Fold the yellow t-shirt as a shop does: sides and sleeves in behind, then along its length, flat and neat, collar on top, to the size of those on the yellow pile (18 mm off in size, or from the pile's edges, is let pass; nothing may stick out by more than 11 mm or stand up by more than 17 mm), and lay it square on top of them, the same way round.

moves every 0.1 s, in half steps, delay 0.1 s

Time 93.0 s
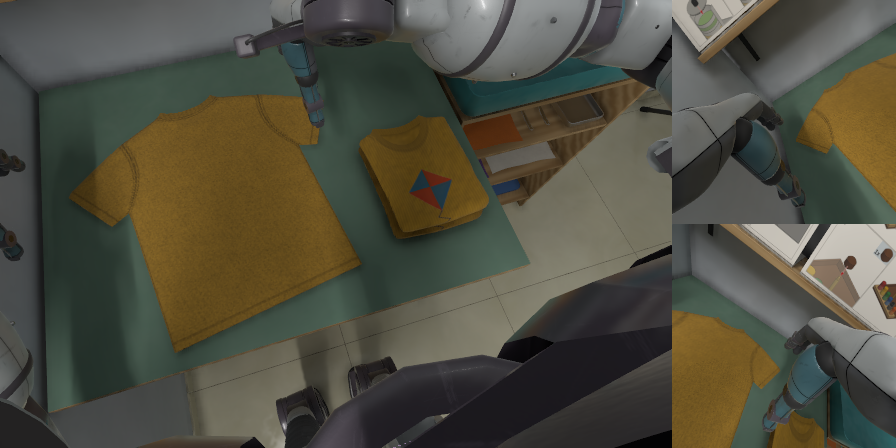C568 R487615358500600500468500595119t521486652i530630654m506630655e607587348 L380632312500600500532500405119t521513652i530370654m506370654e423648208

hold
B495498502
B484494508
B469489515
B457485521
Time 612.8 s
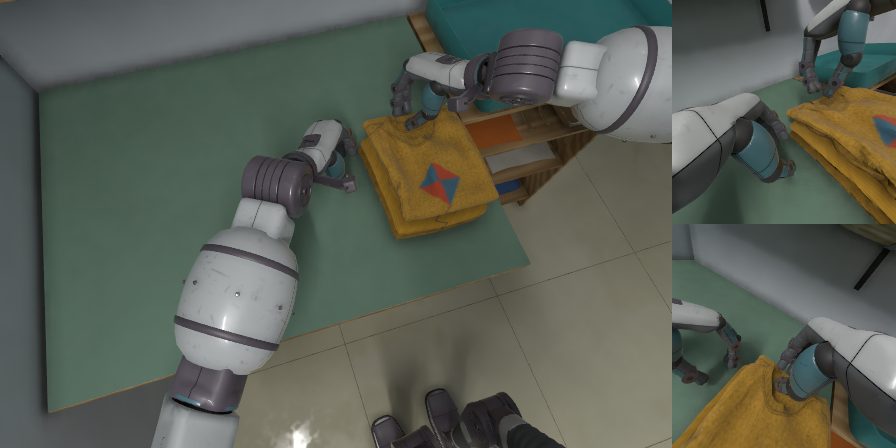C568 R535654372480598496453494588014t521541653i530575654m506575654e671596325 L505671355540591513500514401038t522471653i530413655m506412654e454630211

R502502499t500498500i500502500m500502500
R512500501498502501500t500494500i500506500m500506500 L502498499500498500500
R525498500t500491500i500509500m500509500 L503496496497494499500
R537496501497504504500t500490500i500510500m500510500 L504496495497492499500
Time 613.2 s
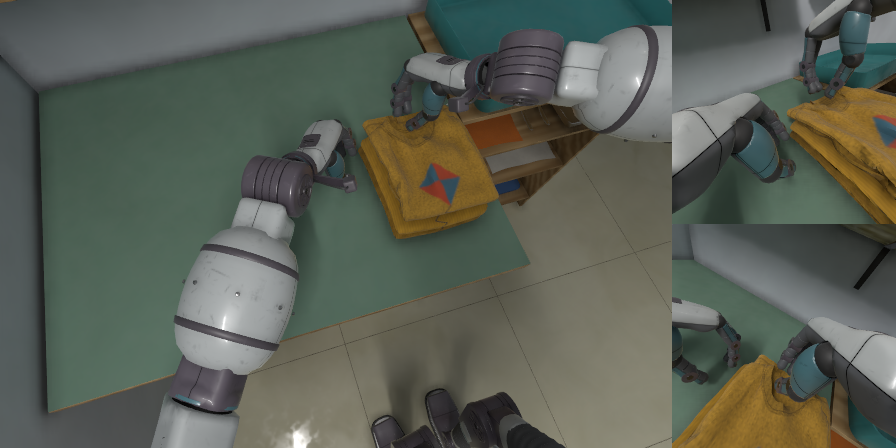C568 R536654372479598496454494589018t521539653i530577654m506578654e672596324 L505671355540591514501514401038t522471653i530413655m506412654e454630211

R543498500496506505500 L504494495497492499500
R546498501496506505500 L504492495497492499500
R548496501496506505500 L506492494495490498500
R550498500496506505500 L505492493495488498500
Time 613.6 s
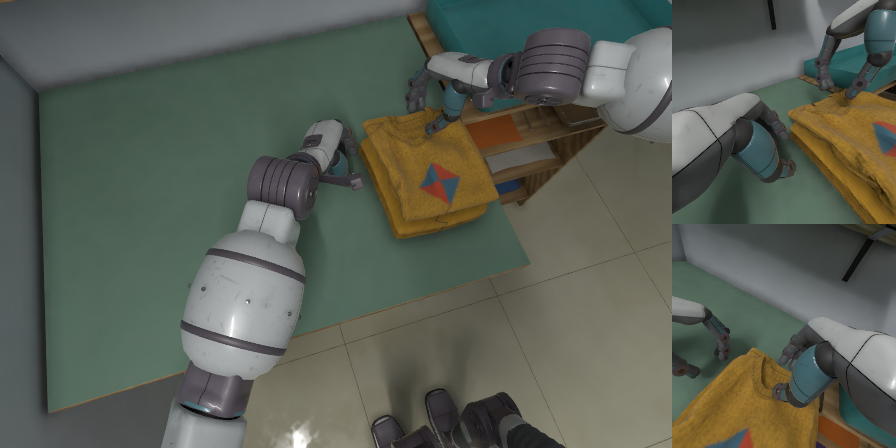C568 R544653372476597494457495590037t521529653i530587654m506587654e680594321 L506669354540591514507512401038t522471653i530413655m506412654e457632209

R552500500494506506500e549478481 L505492493496488500500
R552498500495508507500e547476482 L505490493496488500500
R552500500494508506500 L505490493495486498500
R549502499494508506500 L507492492495486498500
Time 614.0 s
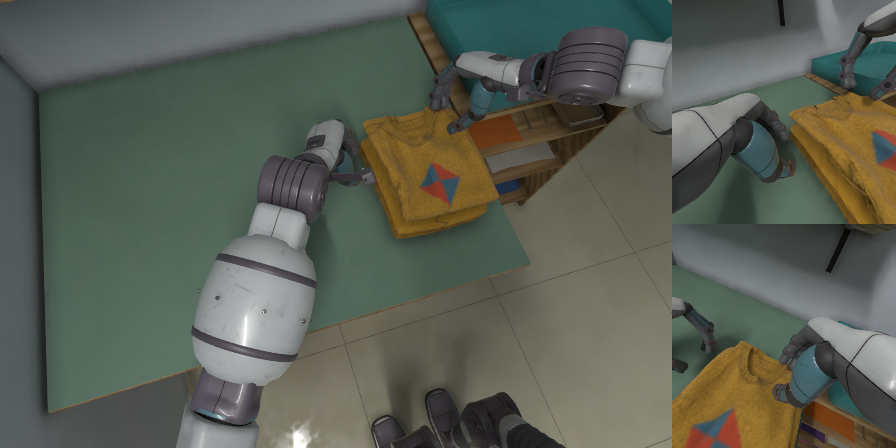C568 R555652372472596492462496593038t521529653i530587654m506587654e691590317 L507667352540591514516508402038t522471653i530413655m506412654e460634208

R546498501495508507500 L508490494495488498500
R543500500494508506500 L506488494495488498500
R540504499494508506500 L505488493495486498500
R535508497496506505500 L505492493495486498500
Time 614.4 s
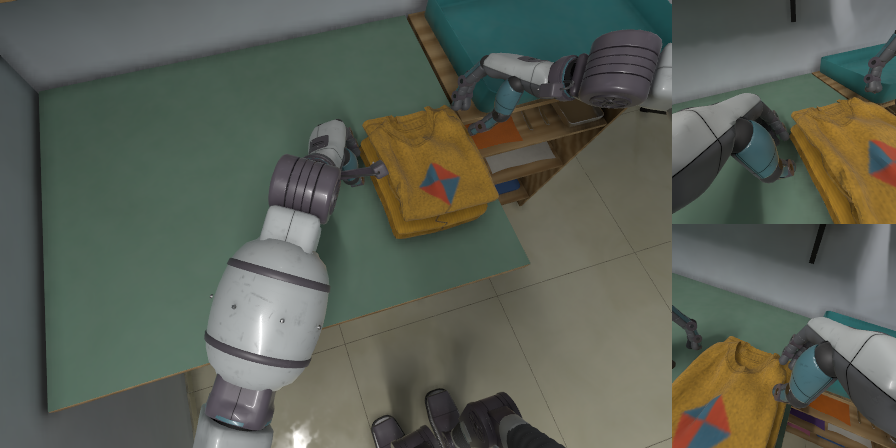C568 R566652372466594490469499595038t521529653i530587654m506587654e701585310 L508665350540591515528504404038t522471653i530413655m506412654e466638207

R534514496496506505500 L507492492495488498500
R528518497496506505500 L506490494497490499500
R526522498497506504500 L504490495497490499500
R520524499497504504500 L503494494496490500500
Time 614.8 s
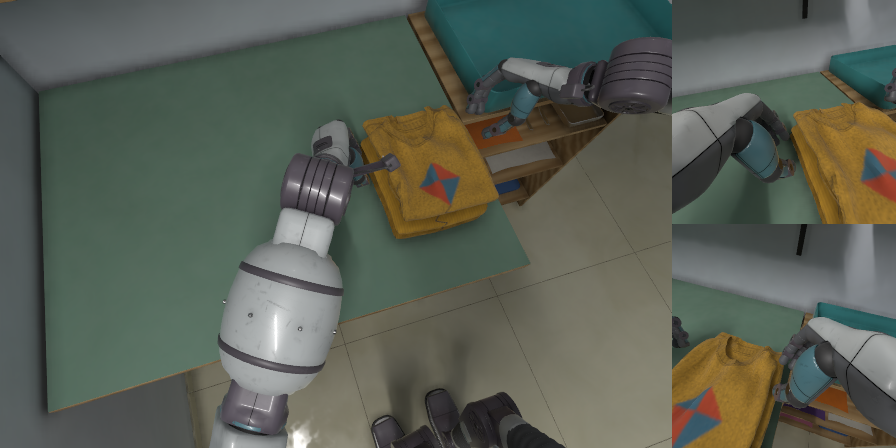C568 R573655371462592489473501596038t521529653i530587654m506587654e706584306 L509663349540590516536500407038t522471653i530413655m506412654e469640206

R517522498497504504500 L504494495496490500500
R514520497496504502500 L503496496497492499500
R511516499 L503496496497494499500
R506510499498502501500
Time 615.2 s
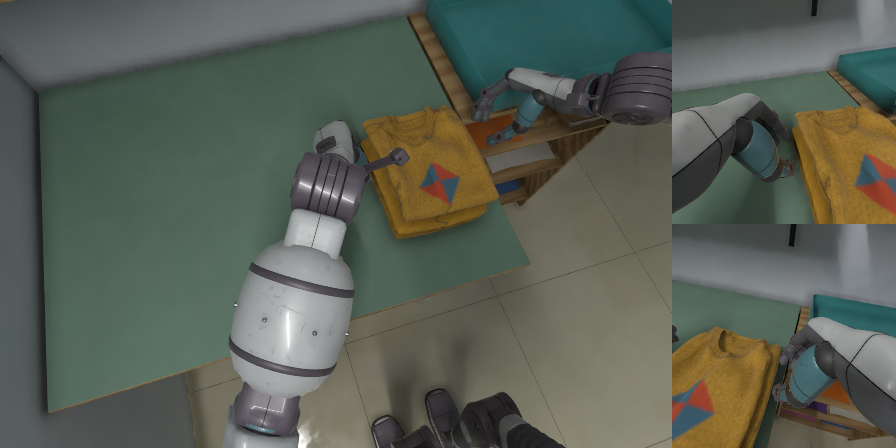C568 R576659370460591488476502597038t521529653i530587654m506587654e707584304 L510662348539591516542498409038t522471653i530413655m506412654e472641206

hold
L500500500
hold
Rt501498500i500502500m500502500 Lt500502500i500499499m500499500
R497496499500498500500t501495500i500505500m500505500 L502498499500502500500t500505500i500495499m500495500
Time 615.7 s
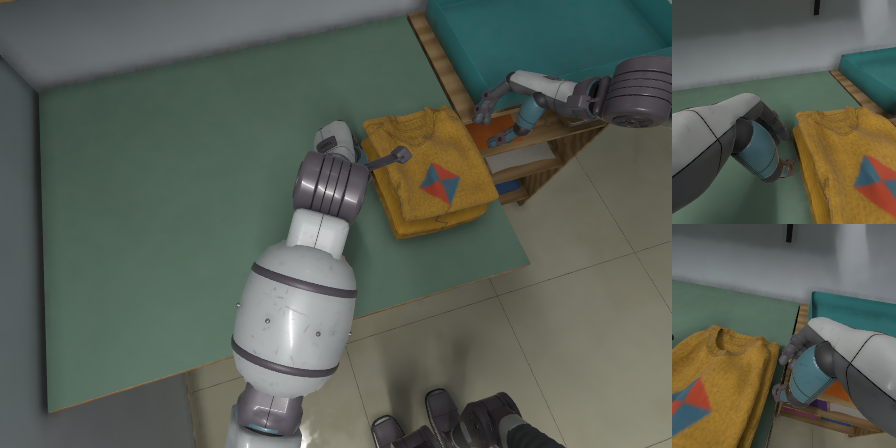C568 R577661370460591488477503597038t521529653i530587654m506588654e707584304 L510661348539591516544497410038t522471653i530413655m506412654e472641207

R497492499502496499500t500491500i500508500m500508500 L502494499503504501500t500509500i500492500m500492500
R497488499502494499500t500489500i500510500m500510500 L502490499503506501500t500510500i500490500m500490500
R496488497500494500500t500489500i500511500m500511500 L502490499503506501500t500511500i500489500m500489500
R496486497500494500500t500489500i500511500m500511500 L503488501503506501500t500511500i500489500m500489500
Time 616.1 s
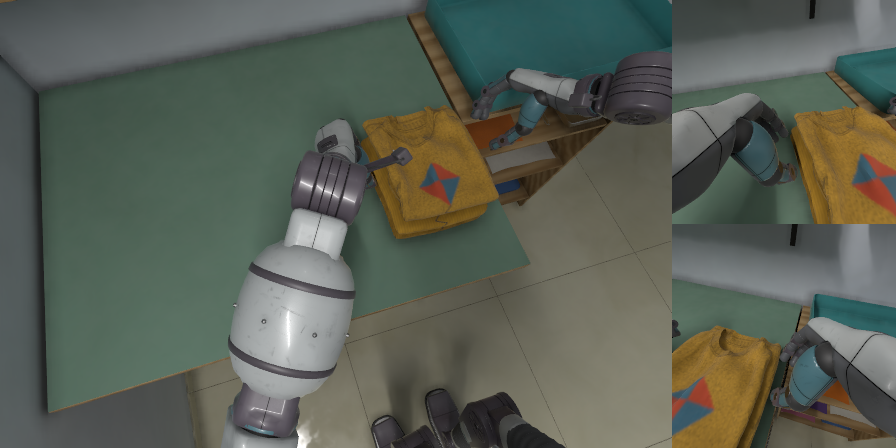C568 R576659370460591487473502596058t521519653i530597655m506597654e707583304 L511660347539591516541499409057t521480653i530403655m506403654e471641206

R495486498500494500500t500489500i500511500m500511500e502484508 L504488500503506501500t500512500i500489500m500489500e485490501
R495486498503492501500t500488500i500511500m500511500 L504486500503508501500t500512500i500489500m500489500
R494486497502492499500t500488500i500511500m500511500 L504486498503508501500t500512500i500489500m500489500
R491488496500492500500t500489500i500511500m500511500 L506488499503508501500t500511500i500489500m500489500
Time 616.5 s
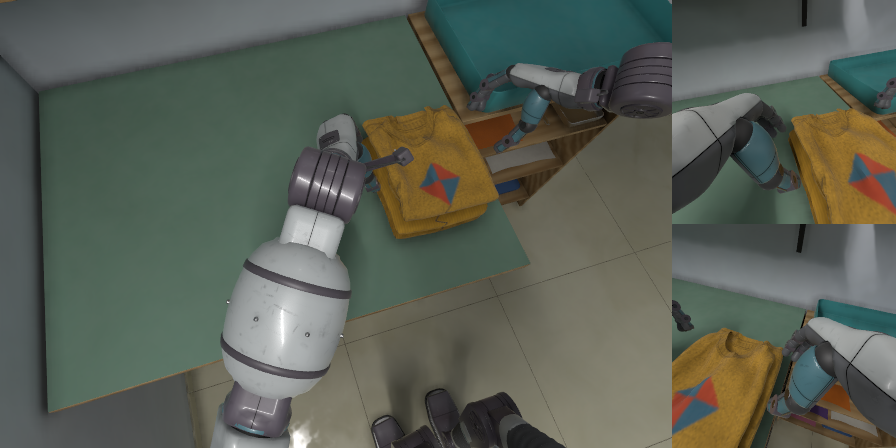C568 R575656369461591486468501595086t521505653i530611655m506612654e708581306 L511657347539591516536501407085t521495653i530389655m506389654e468639207

R489486497500492500500t500489500i500509500m500511500 L509486500505510502500t500511500i499489500m500489500
R489492497502490499500t500491500i500511500m500511500 L509488500505510502500t500510499i499491500m500489500
R488494495502490499500t500490499i500506500m500510500 L509492500505508502500t500510498i500491499m500490500
R486496494500492500500i500504500 L509494500503508501500
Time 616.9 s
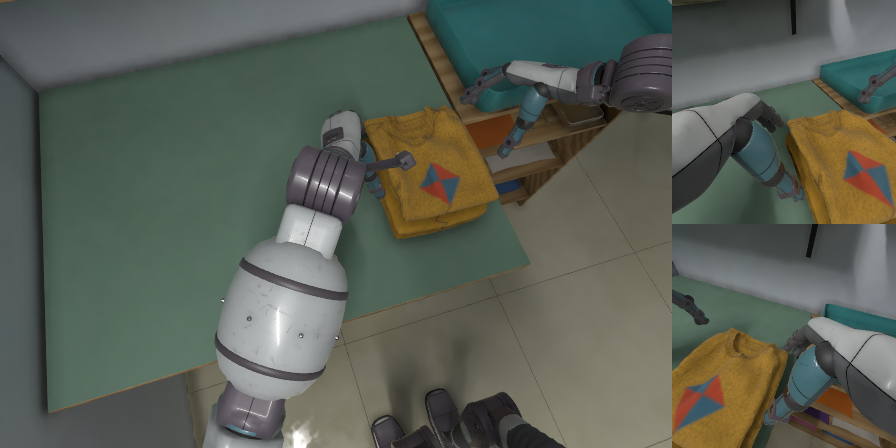C568 R573653368463591484462500593114t521491653i530626654m506626655e707579307 L513654347539591517529505404114t521509653i530375655m506375655e466637207

R480498492500492500500i500503499 L511496499503506501500
R476498493500492500500 L513498500
R475498491503492501500 L518500500
R472498490503492501500 L522498502
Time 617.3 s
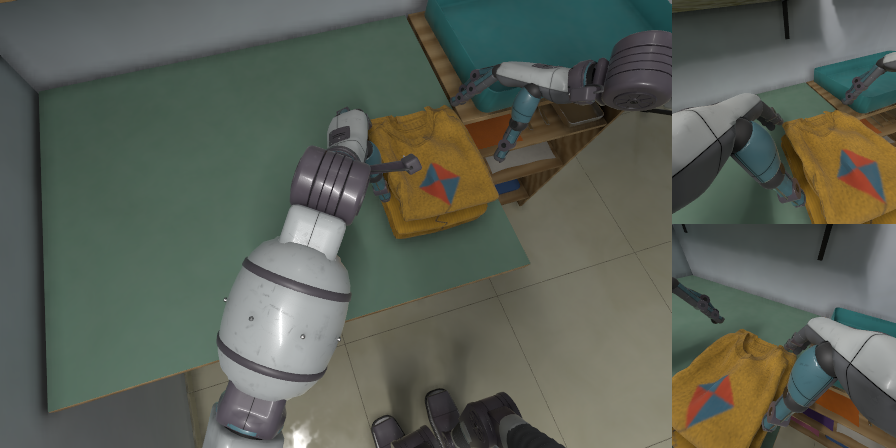C568 R568653366464592482456500590119t521486652i530626655m505630655e704581310 L516654347539591517526507404119t521514652i530370654m506370655e466638207

R469498489500492500500 L524498503
R468498490500492500500 L526498502
R468500487502492499500 L528500501
R468500487502492499500 L528500501
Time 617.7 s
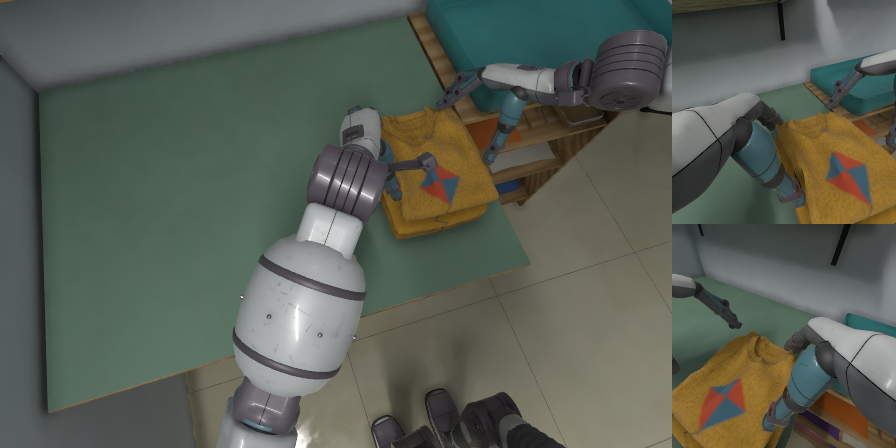C568 R561653364465592481450499587119t521486652i530626655m505630655e700583312 L522653348539591517526507404119t521514652i530370654m506370655e470639209

R469498489502492499500 L526498502
R473498492502492499500 L524498503
R476498493500492500500e485500515 L522500502
R480498492500494500500e489498513 L517500502
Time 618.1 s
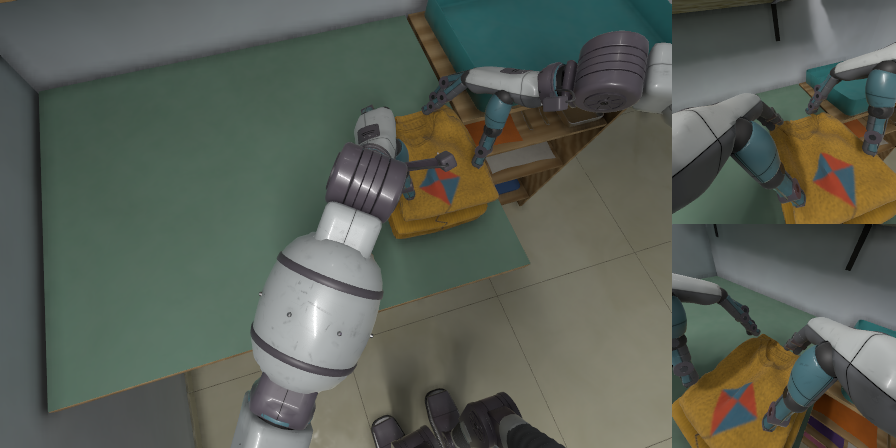C568 R556652362467592480446499584119t521486652i530626655m505630655e697585314 L527653348539591517526507404119t521514652i530370654m506370655e473641210

R484500495503494501500 L515500503
R488500495503494501500 L513500502
R492502498500496500500 L507502501
R495506498 L503504501
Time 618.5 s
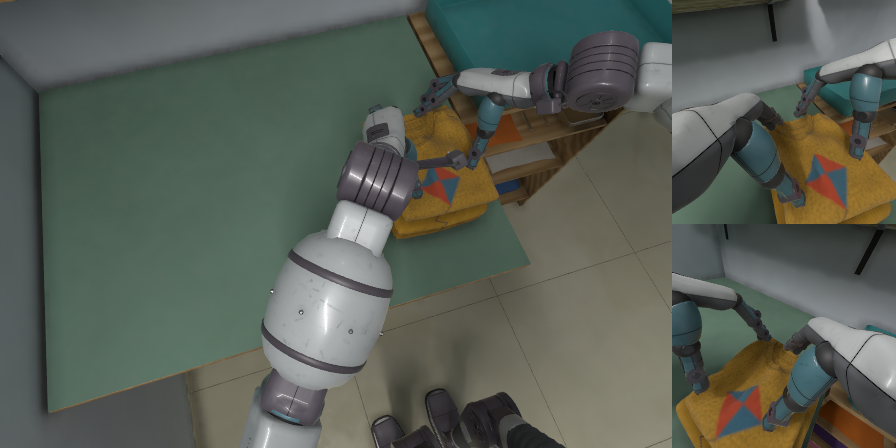C568 R553652361468592480442498581119t521486652i530626655m506630655e694585316 L530653349539591517526507404119t521514652i530370654m506370655e475642212

R496512497 L503508501
R496516497 L503512501
R497516499 L503514501
R498516501 L503514501
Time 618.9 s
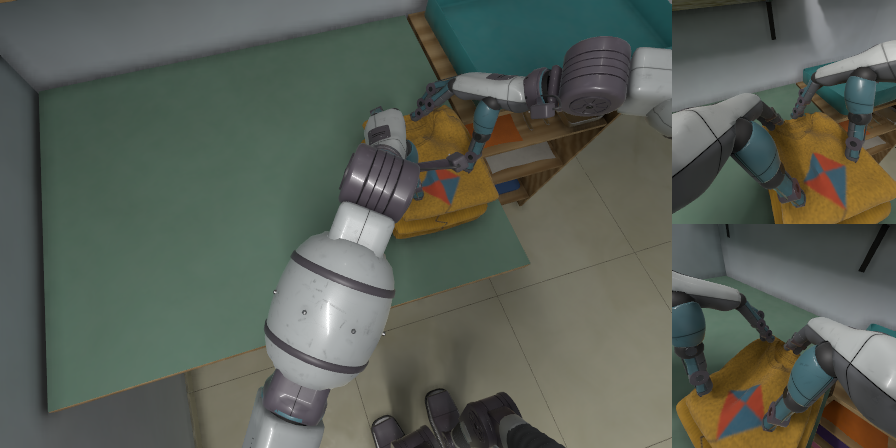C568 R551655360468592479442498581119t521486652i530626655m506630655e693587316 L531656349539591517526507404119t521514652i530370654m506370655e476642211

R498516501 L503514501
R497516499 L501514502
R499516498 L501514502
R500514500 L502510499
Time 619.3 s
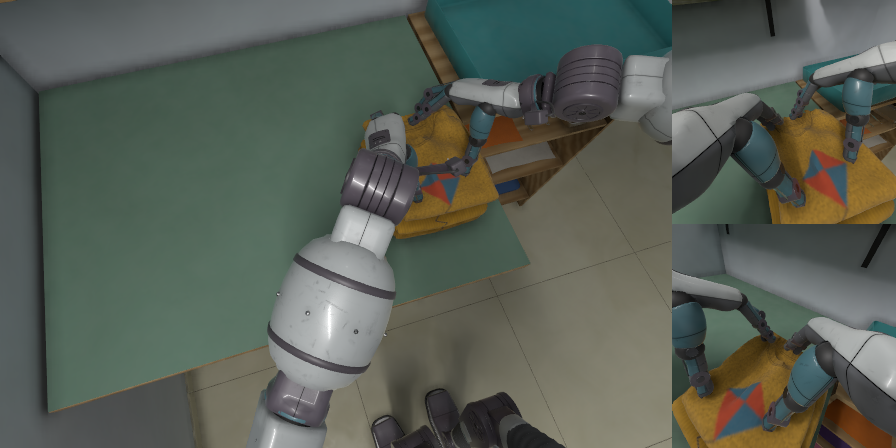C568 R551659360468592479442498581119t521486652i530626655m506630655e692589316 L531659349539591517526507404119t521514652i530370654m506370655e477643210

R500512500 L502508499
hold
hold
R500500500
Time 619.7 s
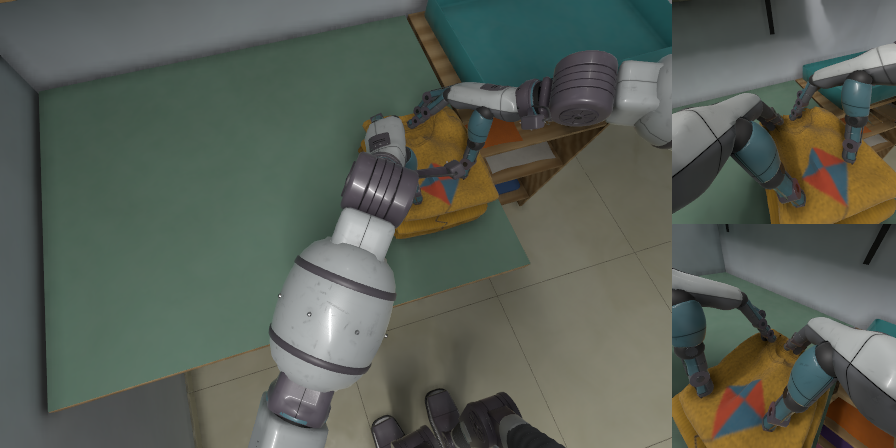C568 R551660360468592479442498581119t521486652i530626655m506630655e692589316 L531660349539591517526507404119t521514652i530370654m506370655e477643210

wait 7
R500502500 L500504500
R500506500 L500506500
R500508500 L500508500
R500506500 L500508500
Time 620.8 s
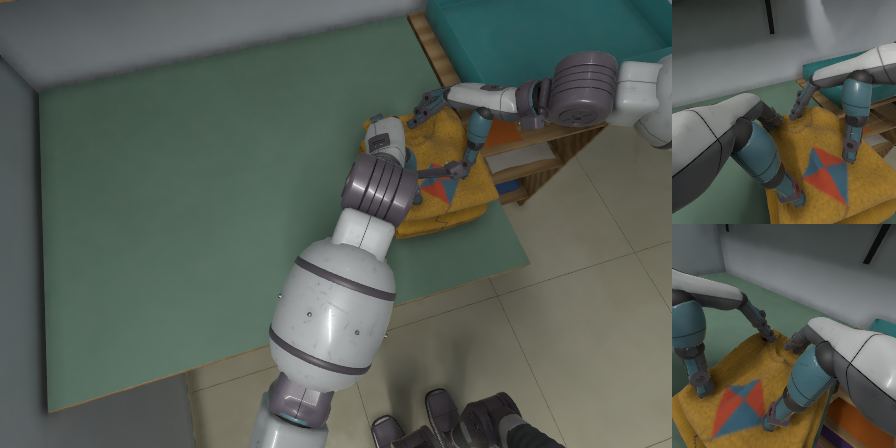C568 R551661360468592479442498581119t521486652i530626655m506630655e692590316 L531661349539591517526507404119t521514652i530370654m506370655e477643210

R500506500 L500508500
R500506500 L500508500
hold
hold
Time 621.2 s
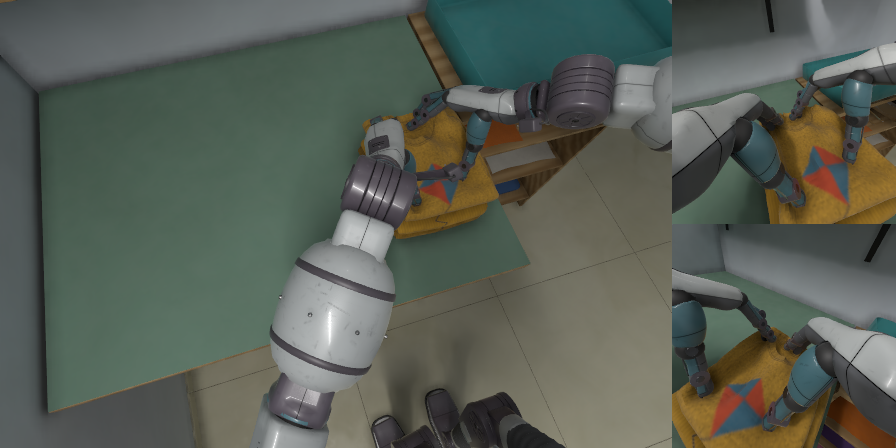C568 R551662360468592479442498581119t521486652i530626655m506630655e691590315 L531662349539591517526507404119t521514652i530370654m506370654e477643209

hold
Rt501500500
hold
Lt501500500
Rt500501500
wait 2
Lt500499500
Lt500498500
Rt500501500
Rt500503500 Lt500498500
Rt500505501 Lt500496501
Lt499496501
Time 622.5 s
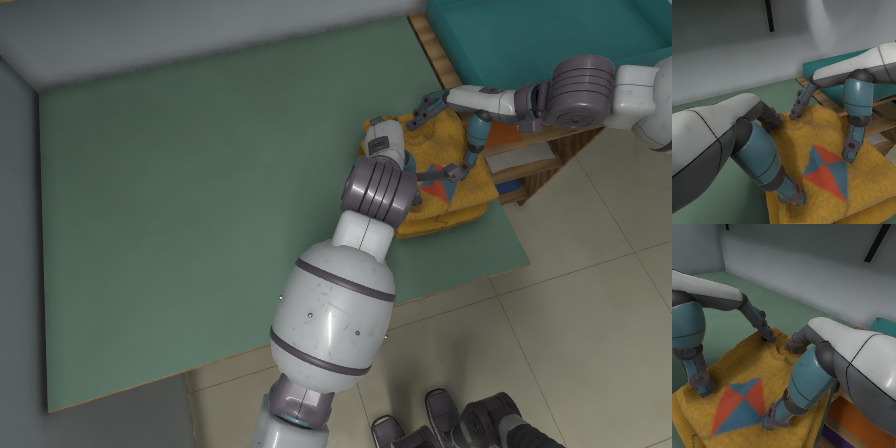C568 R551662360468592479442498581119t522489652i530627655m506630655e691590315 L531662349539591517526507404119t522511652i530370654m506370654e477643209

Rt500504501
hold
hold
Rt500501500
hold
hold
Lt500499500
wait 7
L500502500
R500504500 L500504500
Rm500499499
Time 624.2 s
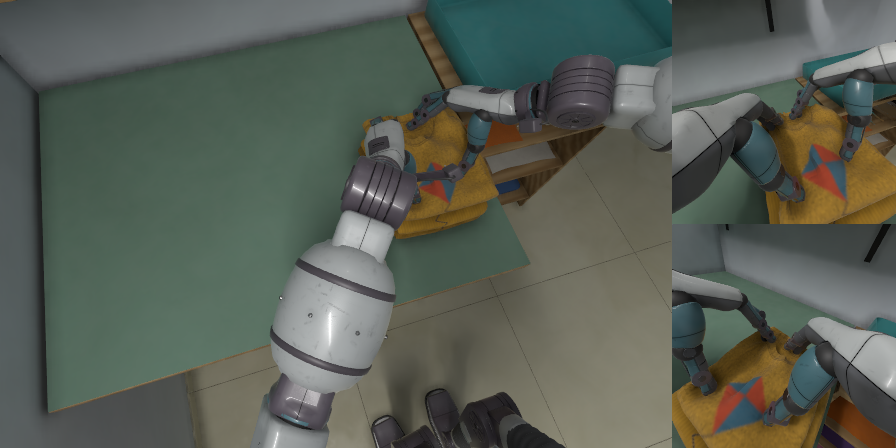C568 R551662360468592479442498581117t522491652i530627654m506630654e692590315 L531662349539591517526507404118t522509652i530370654m506370654e477643209

R500504500 L501504502
R498504501m500499500 L498504501
R497504499
R496504497t499501500 L497502499
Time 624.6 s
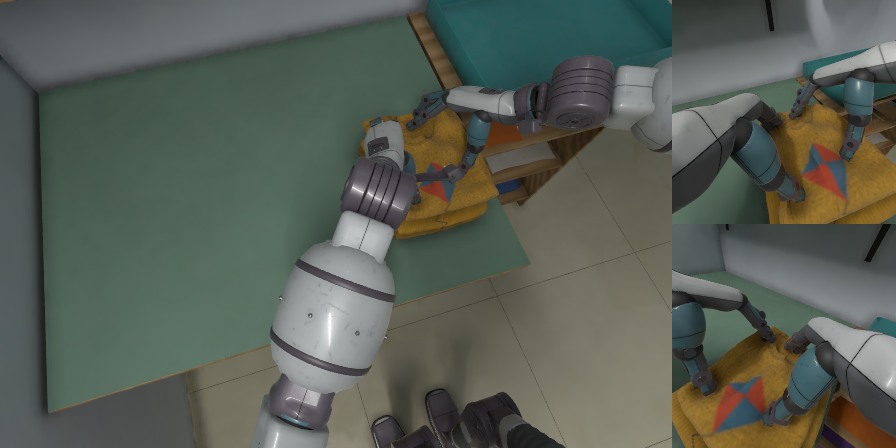C568 R551663360468592479442498581117t522491652i530627654m506630654e691590315 L531663349539591517526507404118t523509652i530370654m506370654e477643209

R495504496 L496502497
R494504497 L495502496
R493504495m500499501 L494502497m499500500
R493504495 L494502497t498500500
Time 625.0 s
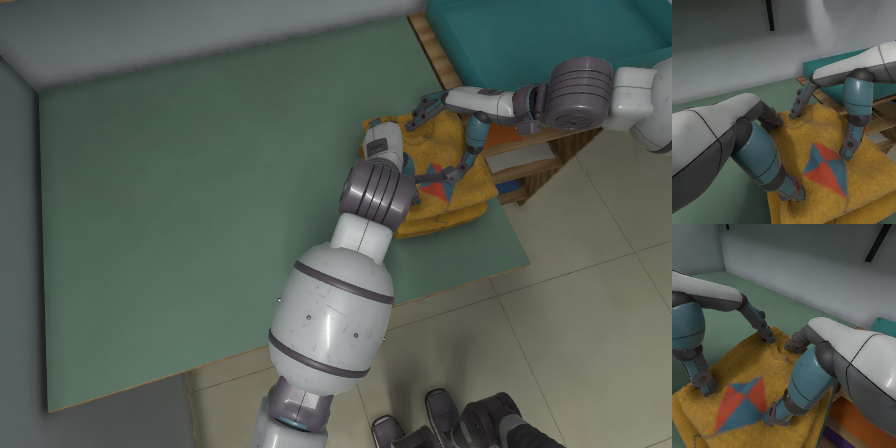C568 R551663360468592480442498581117t521491652i530627654m506630654e691591315 L531663348539591517526507404118t523508652i530370654m506370654e477643208

R493504495t501500500 L494502497
Rm500499501 Lt497500500
hold
Rt502501500
hold
Rt502501501 Lt497500499
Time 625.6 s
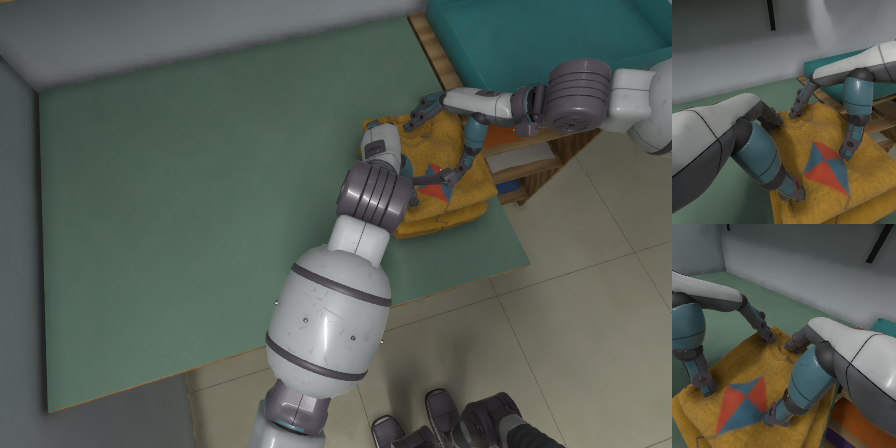C568 R550663359467592480442497581116t522492652i530627654m505630655e691592315 L530663347539591517526506404118t523508653i530370654m506369654e476643208

hold
hold
Lt497499501
Rt501500500 Lm500501500
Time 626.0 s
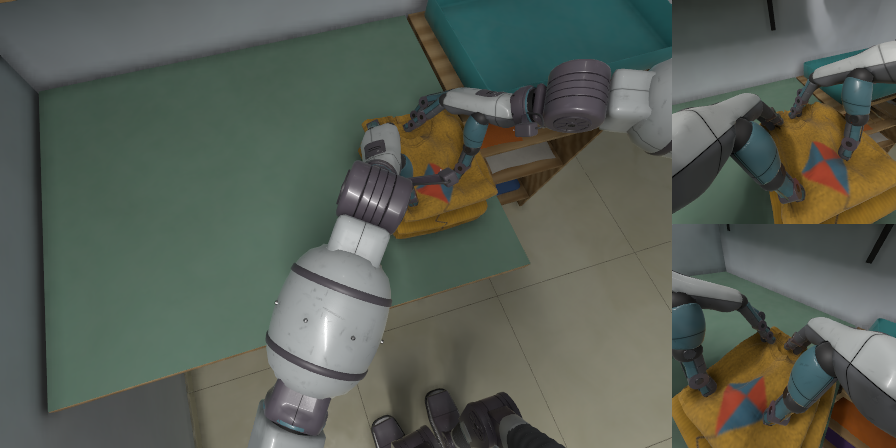C568 R550663359467592480442497581116t522492653i530627654m505630655e691592315 L530663347539591517526506404118t522509652i530370654m506369654e476643208

hold
Lt497499500
Rm501499500 Lt497500499
hold
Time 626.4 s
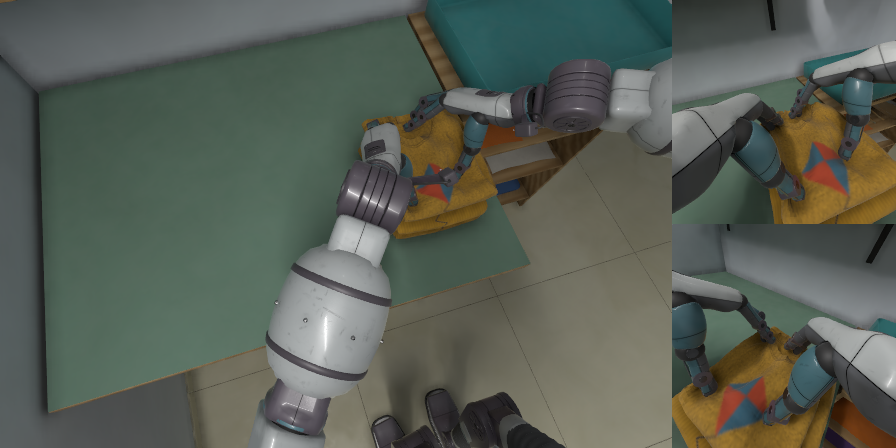C568 R550663359467592480442497581116t523492653i530627654m506630655e691592315 L530663347539591517526506404117t522508653i530370654m506370654e476643208

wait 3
Lm500501501
hold
Rt500500499m500499500
Lm499501500
hold
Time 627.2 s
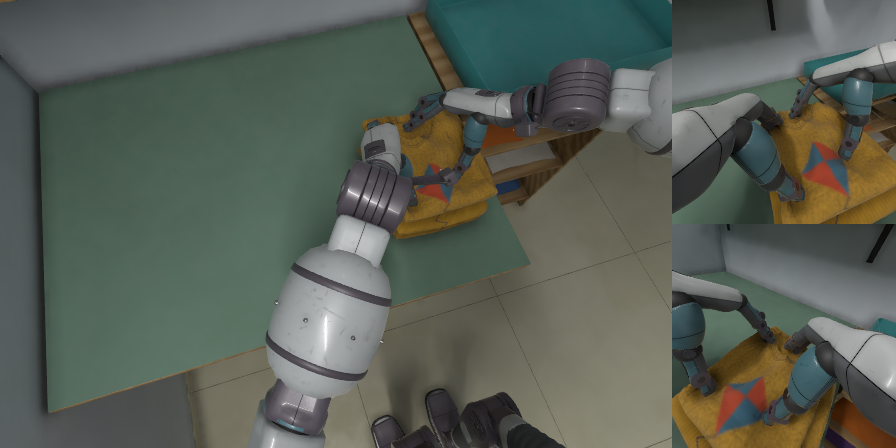C568 R550663359468592480442497581116t522492652i530628654m506630654e690592315 L530663347539591517526507404118t522508652i530370654m506370655e476643208

Rt500501501
hold
hold
Lt498500500
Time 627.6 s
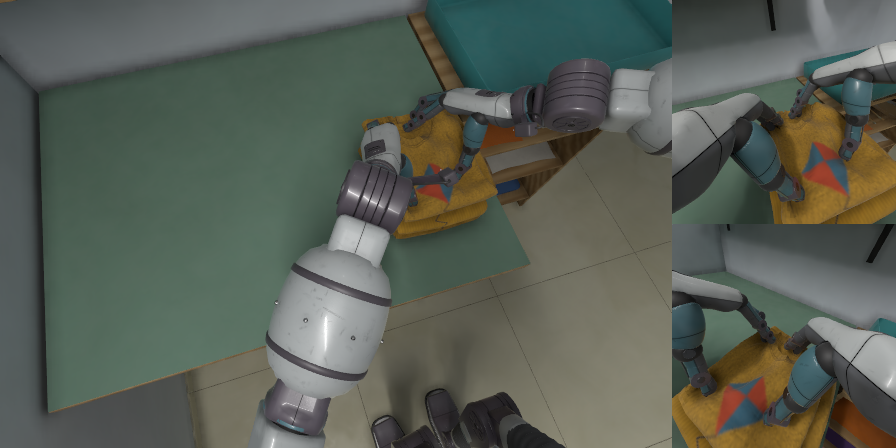C568 R550663359468592480442497581117t522492652i530628654m506630654e690592315 L530663347539591517526507404117t522508652i530370654m506370655e476643208

Rt501501500
Rt501500499
hold
Rt501500500
hold
Lm500500499
hold
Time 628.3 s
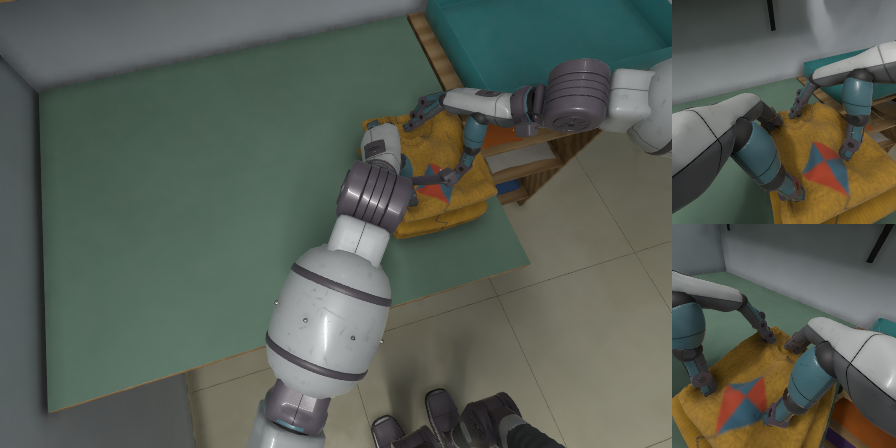C568 R550663359468592480442497581117t522491652i530628654m506630654e690592315 L530663347539591517526507404117t522508652i530370654m506370655e476643208

Rm499499501
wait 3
Lm500500501
Rt500500499
Rm500499500 Lm500501501
hold
hold
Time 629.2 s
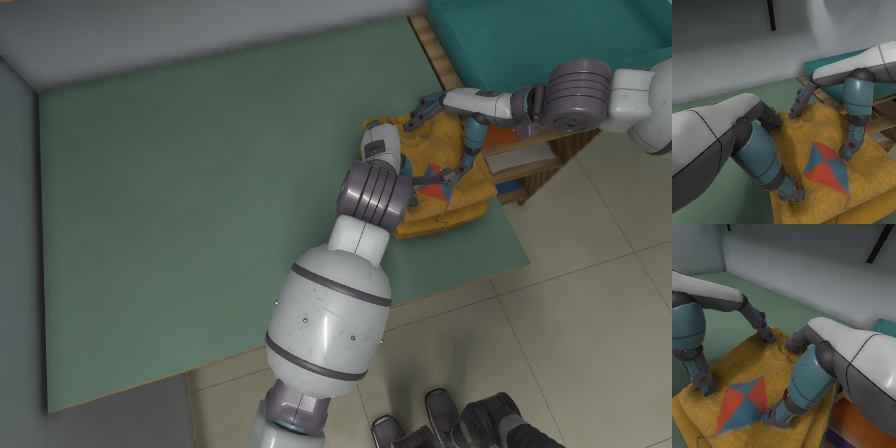C568 R550663359467592480442497581117t522491651i530628654m505630654e691592315 L530663347539591517526507404117t522508652i530370654m506370655e476643208

Rt500500501m501498501
hold
hold
R499504498497498499500
R500502500495498498500m500499500 L498500501497500499500
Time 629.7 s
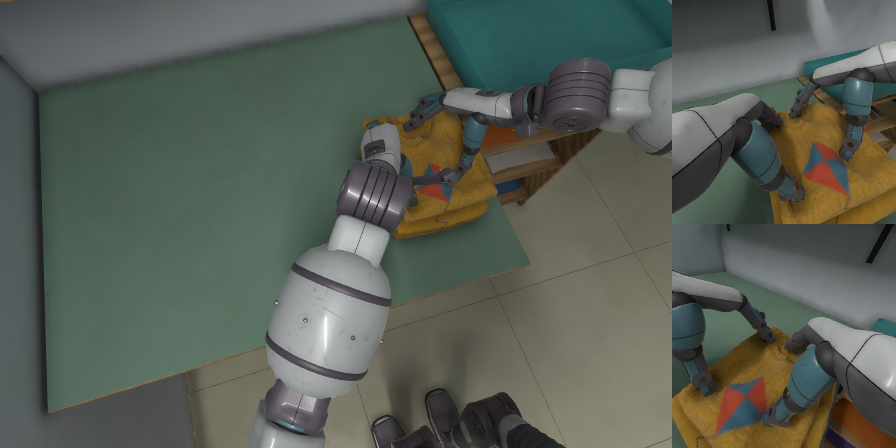C568 R550662359468592480442497581117t522491652i530628654m506630655e690591315 L530663347539591517526507404117t522508652i530370654m506370655e476643208

R498502501495498498500 L498498501495500498500m499500500
R498500501494496497500 L498498501495500498500
R498500501492496498500 L498498501496498497500
R500502500492496498500t500497500 L498498501496498497500
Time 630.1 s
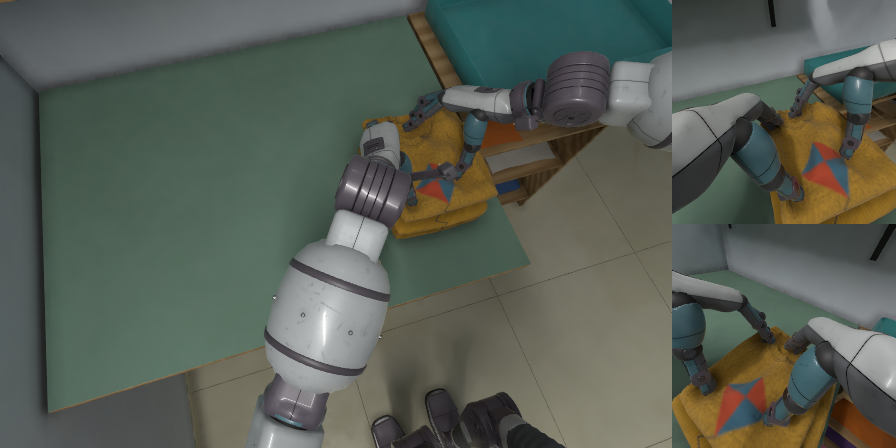C568 R550662360469592476440501580117t522491652i530628654m506630655e690590317 L529662347540591514527503404118t521508652i530370654m506369655e476643209

R499502498495496498500t500496500 L500500500497498499500m500501499
R497504499496494500500 L500500500498496501500t500502500
R497504499496494500500t500498500 L499500498498494501500t501505500
R496504497497494499500 L496500497t501505500
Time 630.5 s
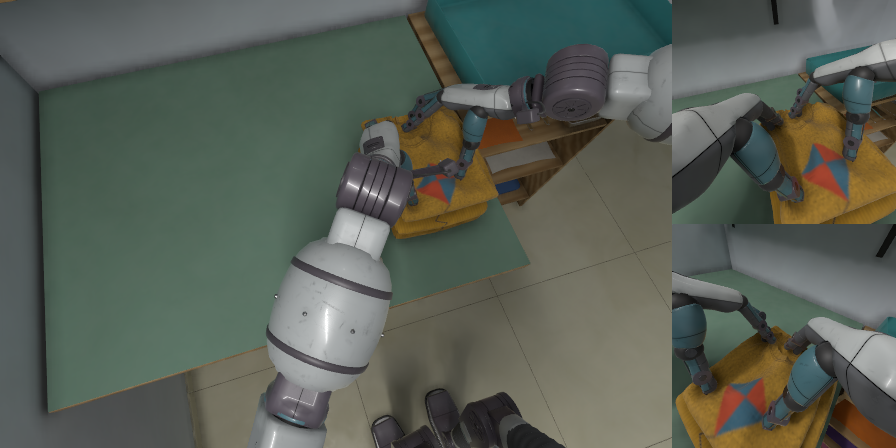C568 R549662360470591473438502578119t522487652i530628654m506630654e689588318 L529662347540591514530501405119t521510652i530370654m506370654e477643209

R495504496497494499500 L496502497499496498500
R495504496496494500500m501500500 L498502496499496498500m499500501
R495504496496494500500 L498502496498496501500t500501500
R496504497497494499500e492490511
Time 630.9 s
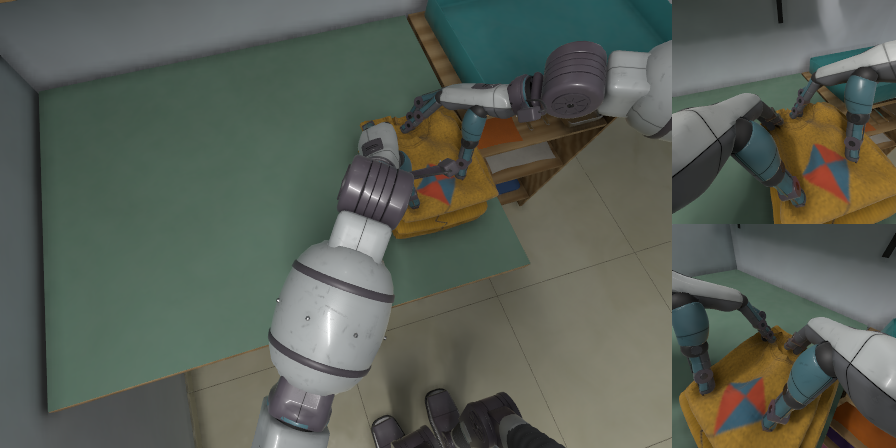C568 R549662359470591471435503576119t522486652i530628654m506630654e689588319 L529662347540591514532501405119t521514652i530370654m506369654e478644209

L499500498500498500500
R497504499
hold
hold
